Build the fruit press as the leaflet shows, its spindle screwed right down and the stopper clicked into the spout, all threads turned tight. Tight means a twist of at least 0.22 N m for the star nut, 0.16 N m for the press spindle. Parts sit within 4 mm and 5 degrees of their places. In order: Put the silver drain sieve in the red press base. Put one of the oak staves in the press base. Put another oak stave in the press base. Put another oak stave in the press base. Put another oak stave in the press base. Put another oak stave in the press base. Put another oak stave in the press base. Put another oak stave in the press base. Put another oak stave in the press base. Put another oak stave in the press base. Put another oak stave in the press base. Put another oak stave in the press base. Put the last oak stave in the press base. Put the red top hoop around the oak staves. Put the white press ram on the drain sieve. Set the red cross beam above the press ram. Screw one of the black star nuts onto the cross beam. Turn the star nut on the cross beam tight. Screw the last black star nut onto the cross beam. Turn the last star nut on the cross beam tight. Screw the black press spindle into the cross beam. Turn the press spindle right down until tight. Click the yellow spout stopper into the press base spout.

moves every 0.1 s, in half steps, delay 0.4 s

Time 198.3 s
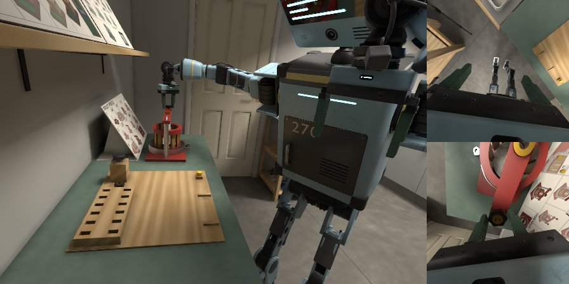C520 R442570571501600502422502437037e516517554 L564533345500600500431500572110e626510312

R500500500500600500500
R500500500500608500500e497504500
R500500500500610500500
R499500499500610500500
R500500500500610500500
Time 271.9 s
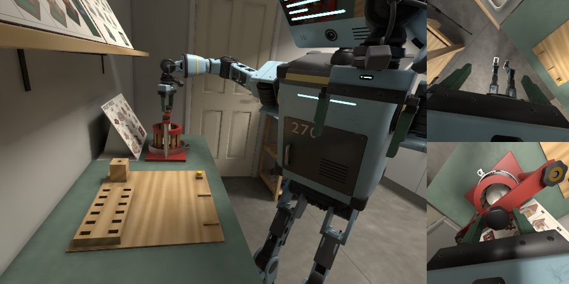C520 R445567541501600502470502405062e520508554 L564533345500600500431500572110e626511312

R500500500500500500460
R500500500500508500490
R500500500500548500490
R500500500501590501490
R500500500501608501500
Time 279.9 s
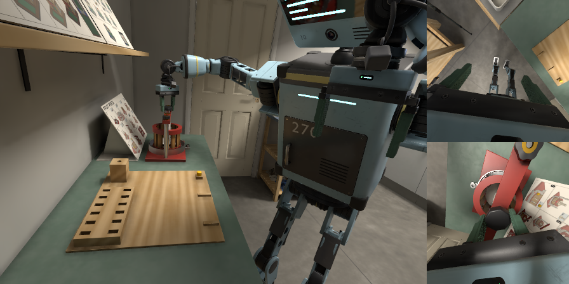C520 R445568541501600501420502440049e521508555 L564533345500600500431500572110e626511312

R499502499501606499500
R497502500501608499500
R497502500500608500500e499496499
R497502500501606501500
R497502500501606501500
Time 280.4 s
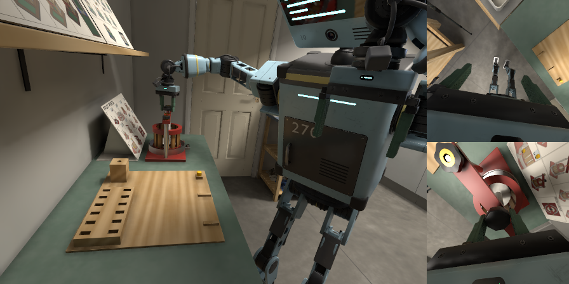C520 R446568541501600502403500526049e521506554 L565533345500600500431500572110e626511312

R497502500501606501500
R497502500503606500500e497494497
R497502500503606500500
R497502500503606500500
R497502500504600502500
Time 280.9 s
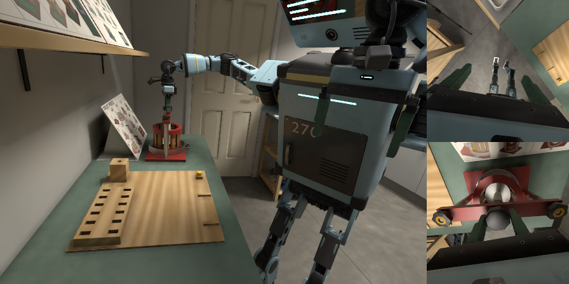C520 R446568541501600501480499598049e520504553 L565533345500600500431500572110e626511312

R497502500504564499500
hold
hold
hold
R499502499500504500515
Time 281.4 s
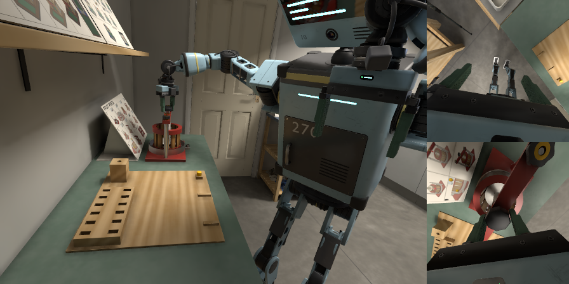C520 R445568541500600501563499578049e520501552 L565533345500600500431500572110e626510312

hold
hold
hold
R501486501e503504503
R501464501
R505456490500498500500
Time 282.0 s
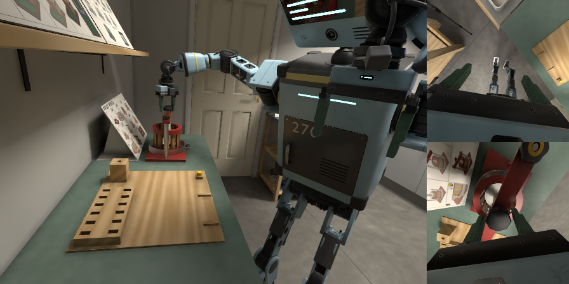C520 R445569541501600502570498572063e520500552 L564533345500600500431500572110e626510312

R513464473500492500500
R527482447500484500500
R542502419500474500500
R551514400499466501500
R555518390499460501500e504504504
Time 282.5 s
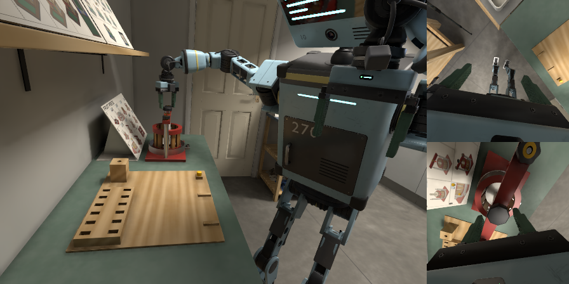C520 R445564541501600502570498571063e521500552 L564533345500600500431500572110e626510312

R555528390499458499500
R552540393499458499500
R547556404497460500500
R539572422497464500500
R527576450497474500500
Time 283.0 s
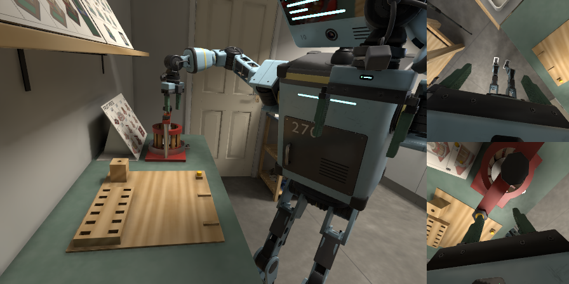C520 R455562521500600502552499585063e524497553 L564533345500600500431500572110e626510312

R512564475499482499500
R503542492499490499500
R501518499
hold
R500500500
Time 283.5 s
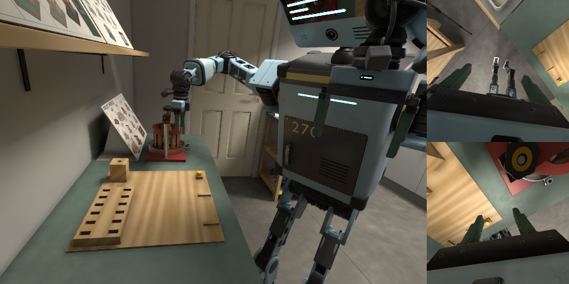C520 R468579495500600500517500599063e517502551 L564533345500600500431500572110e626510312

hold
R500500500 B497502500
B487508500
B477515500
B474517500
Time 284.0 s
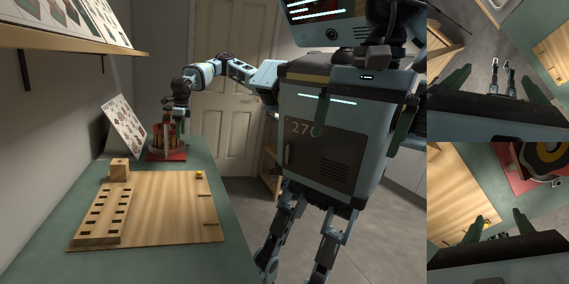C520 R469585494500600500512500599063e515504550 L564533345500600500431500572110e626510312

B480513500
hold
hold
hold
hold
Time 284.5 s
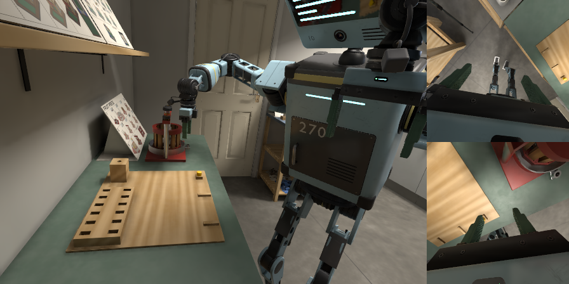C520 R478584495500600500512500599063e524504552 L574533347500600500431500572110e635510314

hold
hold
hold
hold
hold
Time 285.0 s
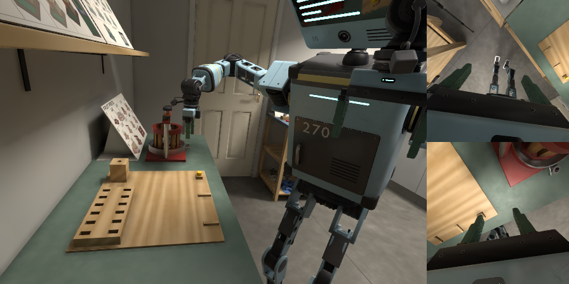C520 R480585496501600500512500599063e526504552 L575534347501600500431500572110e637510314

hold
R506494492500498503500
R510494482501494504500
R521516464501490507500
R531544443501484513500
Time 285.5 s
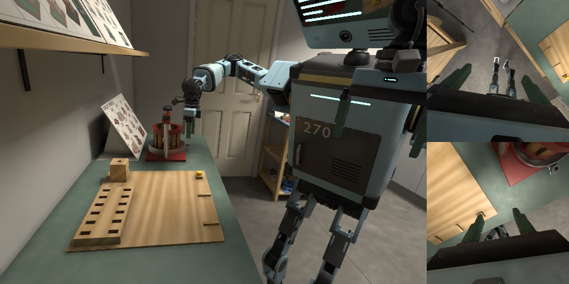C520 R480585496501600500512500599063e526504552 L576533347500600500431500572110e637510314

R539564428501478518500
R543572421499472520500
R540576423498474518500
R533574436497480517500
R519566462500488511500
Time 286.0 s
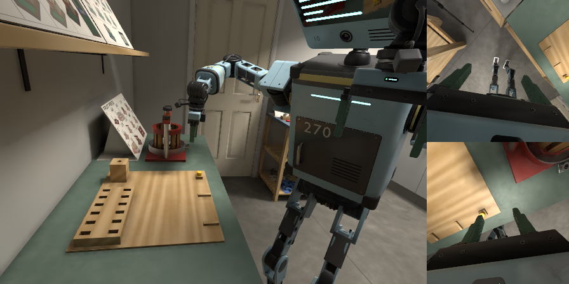C520 R485588488494600501504500600063e523506551 L576533347500600500431500572110e637510314

R507552487500494506500
R500528500
R499508501
hold
hold
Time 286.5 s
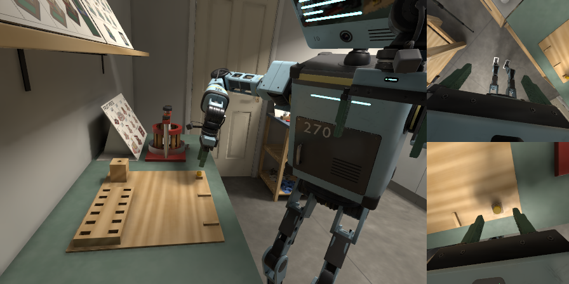C520 R494608470479598497484499599063e512525543 L576533347500600500431500572110e637510314

R497516497500500500480
R496532496
R496538496
R499532499
R500518500
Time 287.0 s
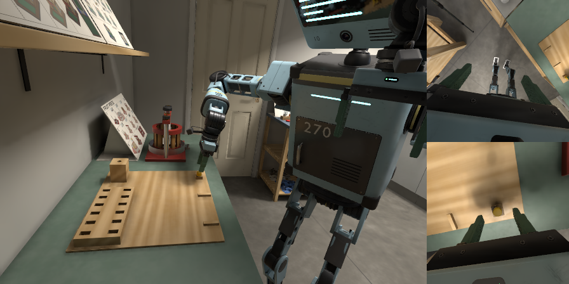C520 R494612470478598497483500599063e511527542 L576533347500600500431500572110e637510314

hold
R500500500
hold
R500500500500500500460
R500500500500500500460
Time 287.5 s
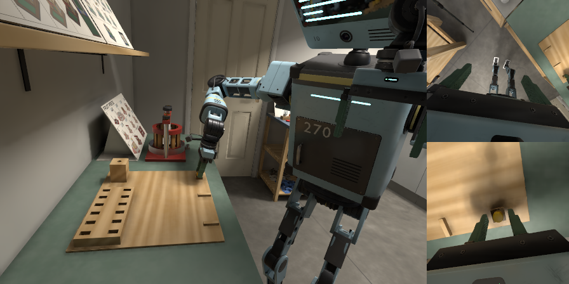C520 R494620470479598497483500599043e510532540 L576533347500600500431500572110e637510314

R500500500500500500460
hold
hold
hold
R500496500
R500480500
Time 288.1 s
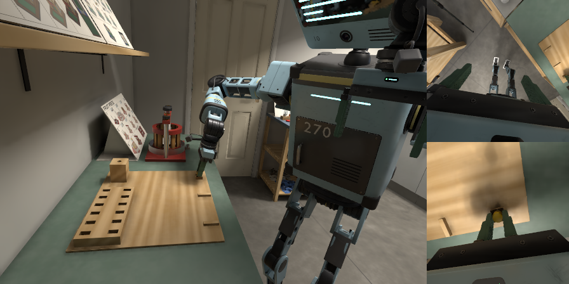C520 R494620470479598497483500599020e510532540 L576533347500600500431500572110e637510314

R498464504
R494456528
R486454558
R476460591e553396538
R470470619500502497500
R467472633
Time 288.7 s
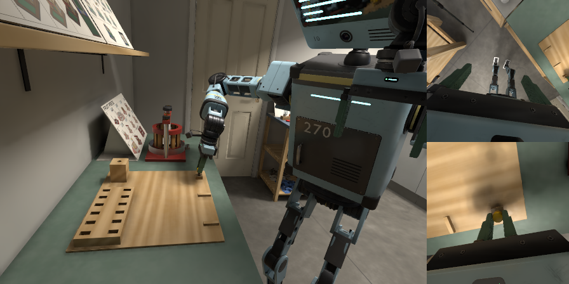C520 R493616470478598497483500599020e510529541 L576533347500600500431500572110e637510314

R464472636
R462472635500502500500
R464474633
R464472633501502499500e545466510
R465474632e545494521
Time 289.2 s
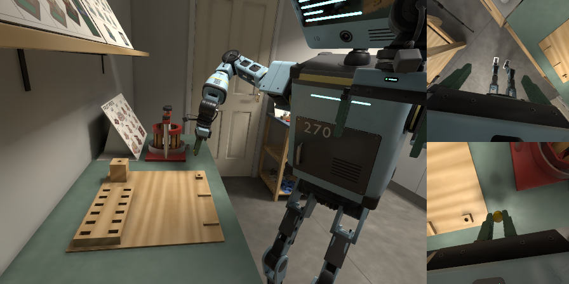C520 R486605500480598497484500599020e525502550 L576533347500600500431500572110e637510314

R471484612
R478498587
R486520549
R495538518
R499530501501500501500
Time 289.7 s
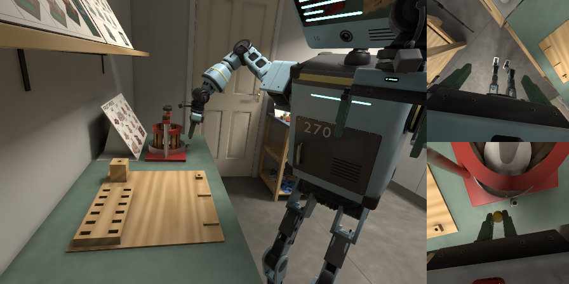C520 R476597537480598498486499599020e539489553 L576533347500600500431500572110e638510314

hold
hold
hold
R499516499
R497534497
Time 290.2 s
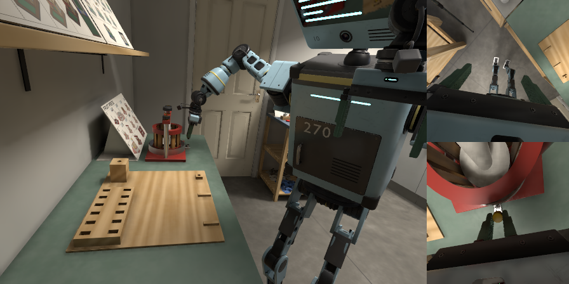C520 R474603546480598498486499599020e538494555 L576533347500600500431500572110e637510314

R497544497
R499546499
R500538500499500501500
R501526501
R500520500
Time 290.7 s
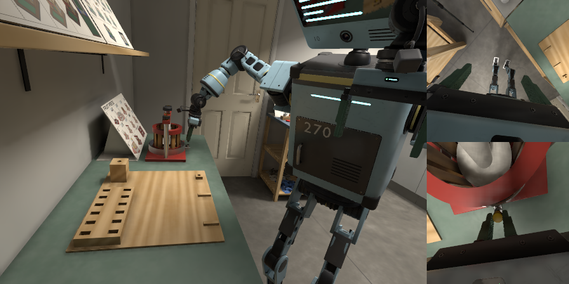C520 R474607545480598498486499599020e536495555 L576533347500600500431500572110e637510314

R500524500
R500526500
hold
hold
hold
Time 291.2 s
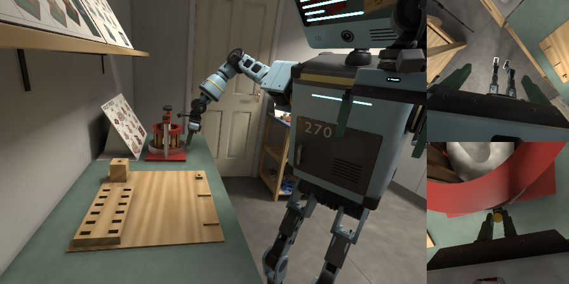C520 R474613545478598498486499599020e532499554 L577533347500600500431500572110e637510314

R500508500e501508504
R500494500
R500492500
hold
hold
hold
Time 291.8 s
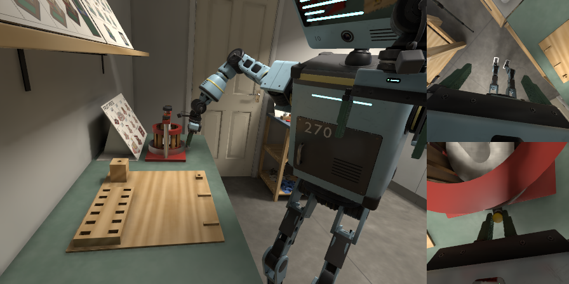C520 R474613545479598498486499599020e533500554 L576534347500600500431500572110e638511314

R500492500500500500530
hold
hold
R501500499
R500498500
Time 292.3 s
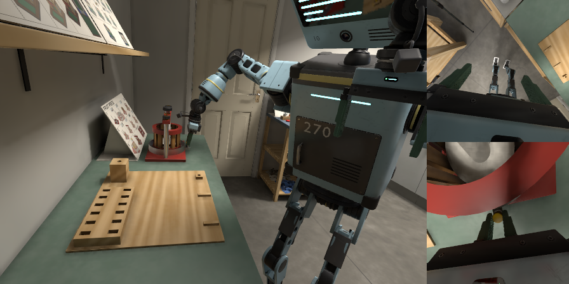C520 R474613545480598498486499599020e533500555 L576533347500600500431500572110e638510314

R500480500
R504456502
R521440502
R541432505
R562432510
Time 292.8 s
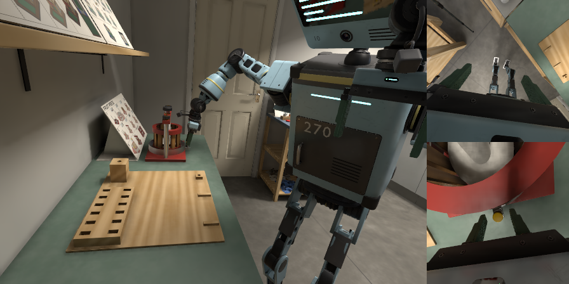C520 R473612545479598498486499599050e533499555 L576533347500600500431500572110e638510314

R577436512e588448502
R580442512e593456500
R572452512
R551478507
R528502504
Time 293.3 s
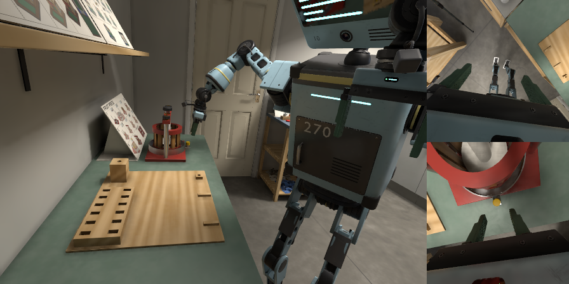C520 R482596547479598498486499599050e546487555 L576533347500600500431500572110e638510314

R513510502
hold
hold
hold
hold
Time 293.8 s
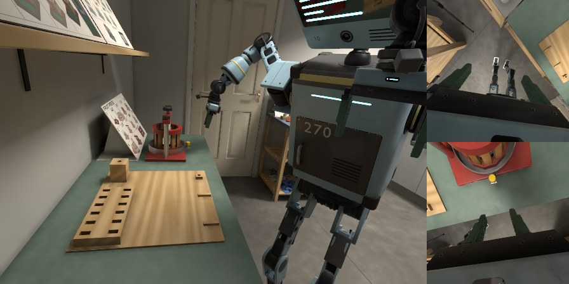C520 R498587549479598498486499599050e563479554 L576533347500600500431500572110e637510314

hold
hold
hold
hold
hold
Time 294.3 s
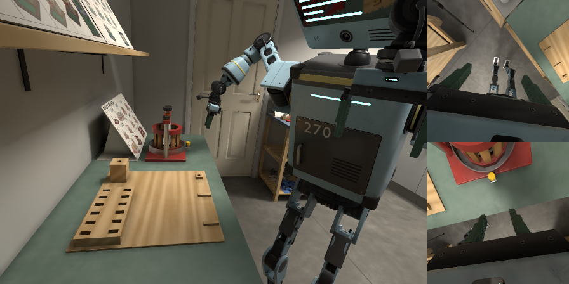C520 R498587549480598498486499599050e564479554 L576533347500600500431500572110e637510314

hold
hold
hold
hold
hold
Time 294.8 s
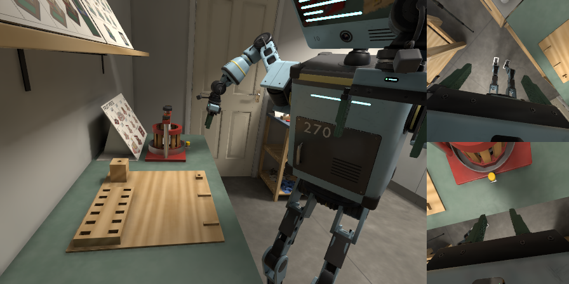C520 R498587549480598498486499599050e564479554 L576533347500600500431500572110e637510314

done
